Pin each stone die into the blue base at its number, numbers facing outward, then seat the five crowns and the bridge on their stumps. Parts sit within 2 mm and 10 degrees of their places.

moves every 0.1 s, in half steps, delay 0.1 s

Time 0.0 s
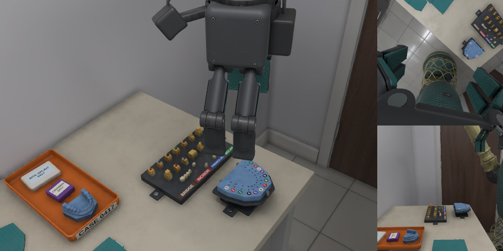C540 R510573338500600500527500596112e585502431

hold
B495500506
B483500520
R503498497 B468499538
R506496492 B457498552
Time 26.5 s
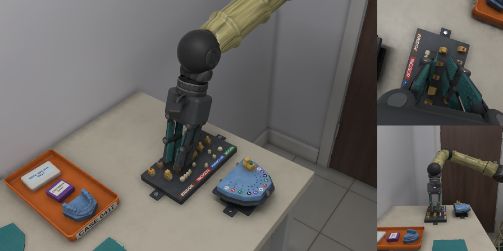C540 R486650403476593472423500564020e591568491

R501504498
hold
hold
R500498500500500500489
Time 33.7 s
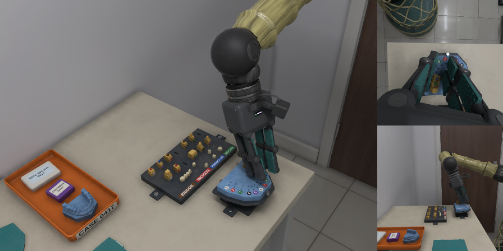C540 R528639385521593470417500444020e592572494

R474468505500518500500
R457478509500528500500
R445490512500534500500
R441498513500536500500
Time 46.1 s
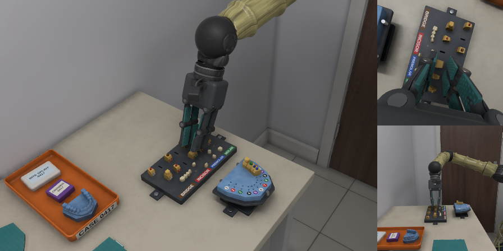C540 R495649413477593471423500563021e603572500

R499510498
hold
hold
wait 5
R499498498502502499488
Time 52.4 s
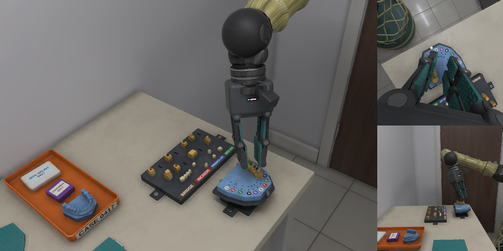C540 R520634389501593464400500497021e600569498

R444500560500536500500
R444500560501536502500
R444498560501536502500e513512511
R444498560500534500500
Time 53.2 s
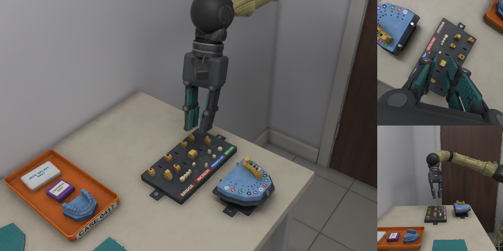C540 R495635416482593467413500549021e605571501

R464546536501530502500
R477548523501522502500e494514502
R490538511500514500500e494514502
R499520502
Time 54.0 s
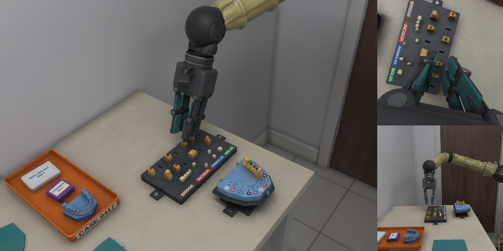C540 R490645422476593471423500564021e604574502

hold
R502512499
R502524499502502499500
R500528500
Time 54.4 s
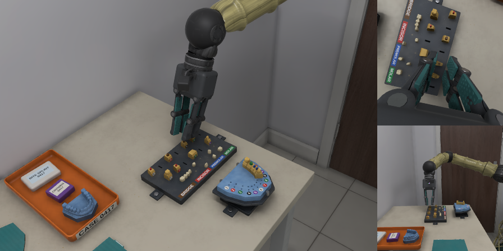C540 R490648422476593472423500564021e604574501

R499522498
R501512498
hold
hold
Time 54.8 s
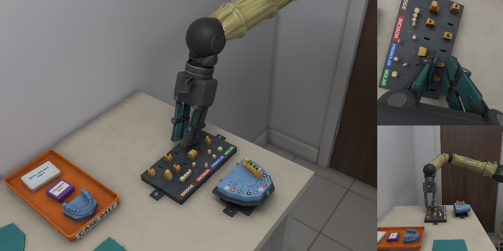C540 R490651422476593472423500564021e603575501

hold
R500498500500500500489
hold
hold
hold
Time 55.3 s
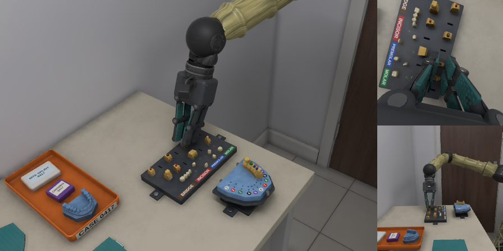C540 R490651422476593472423500564015e603575501

hold
R499500498500500500494
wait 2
R502486499
R501468498
R506446492501494502500e509492502
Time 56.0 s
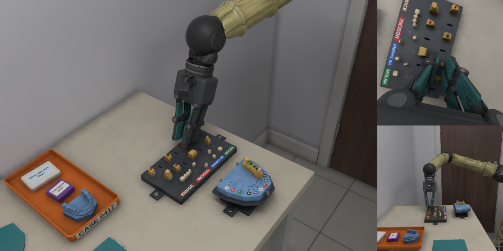C540 R490648422476593472423500564015e604574501

R514432482500490500500e508488500
R527426468500484500500e507482496
R537430453500478500500
R552454437500474500500
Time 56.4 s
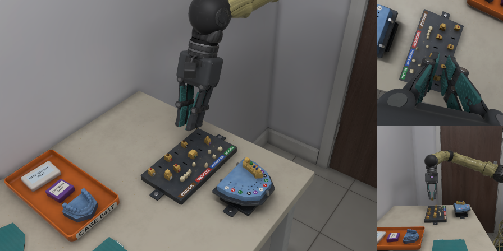C540 R495633416479593469416499555015e606570501

R561478426499474498500
R564496421501474498500
R565500419499474498500e487494491
R565500419499474498500e485496491
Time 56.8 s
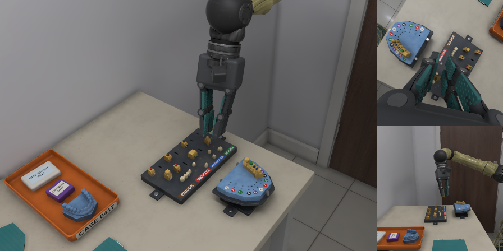C540 R509630399486593466407499537015e605567499

R566502423499474498500
R566502421499474498500
R563504424499474498500
R547520444499480498500
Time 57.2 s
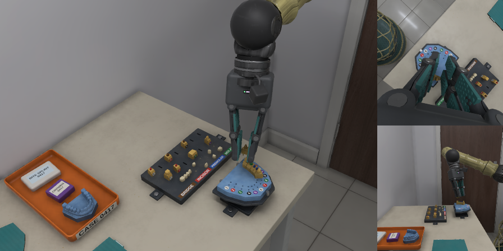C540 R523630382493593465402500519015e601564496

R528538466498488501500
R512540484498494501500e485518500
R503528495
R500514500
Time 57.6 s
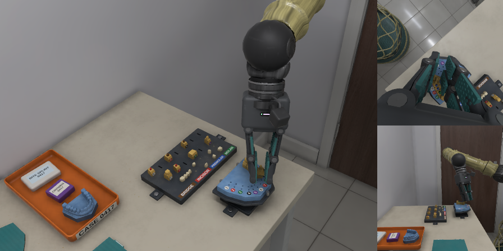C540 R526638377495593464401500513015e598566495

hold
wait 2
R500500500
R501502502
hold
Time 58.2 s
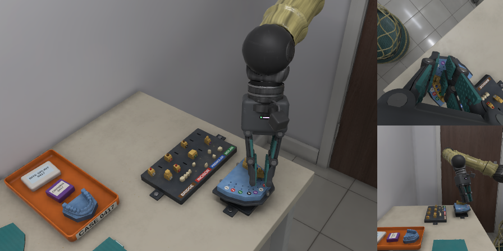C540 R526639378495593464401500513015e598566495

R500504500
hold
R499504498
R500506500
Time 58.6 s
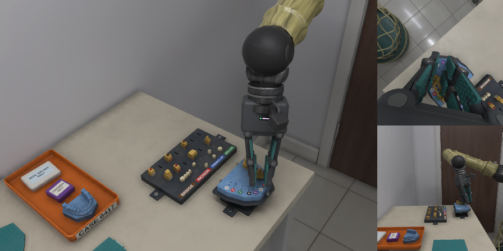C540 R526639378495593464401500513015e598566495

R500508500
R499510498
R499510498
R500508500
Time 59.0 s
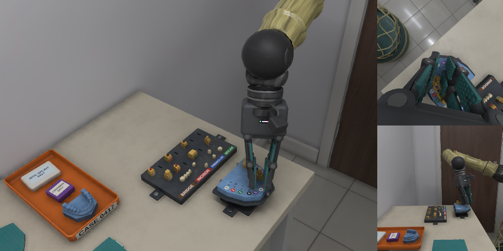C540 R526641378495593464401500513015e598566495

R500508500
hold
hold
hold
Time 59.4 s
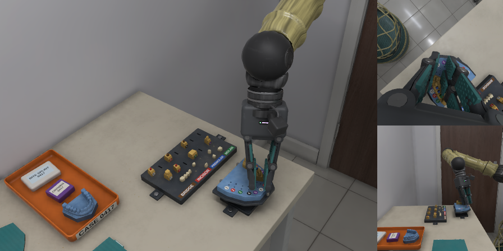C540 R526642378495593464401500513015e598567495

R499502498500500500510
R499502498500500500506
hold
hold
R502490499
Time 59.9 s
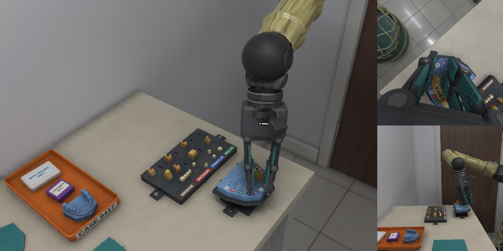C540 R526642378495593464401500513021e597567495

R502478499
R489468505500504500500
R468464513500512500500
R444472521500520500500
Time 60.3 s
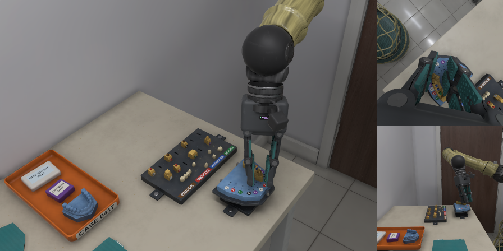C540 R525637379494593464401500516021e599565495

R419486532500526500500e484496488
R404496538500530500500e480500489
R403500540500532500500e477498485
R405500540500532500500
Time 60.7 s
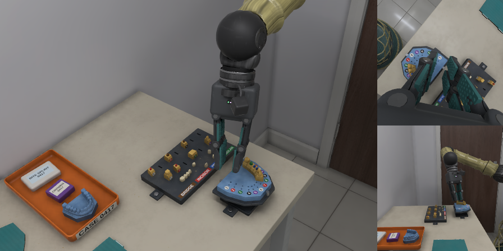C540 R506634386488593466406501535021e595564492

R402500538501532502500
R410514536501532502500
R427540530501530502500e473506484
R450552521501524504500
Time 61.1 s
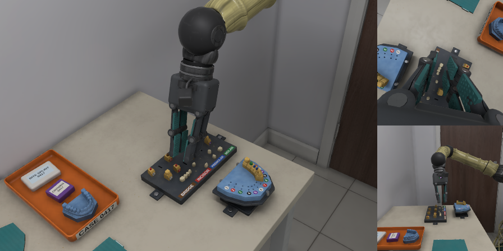C540 R487637395480593469417501556021e589563487

R472548512501516502500
R490530503
R500514500501502502500
hold
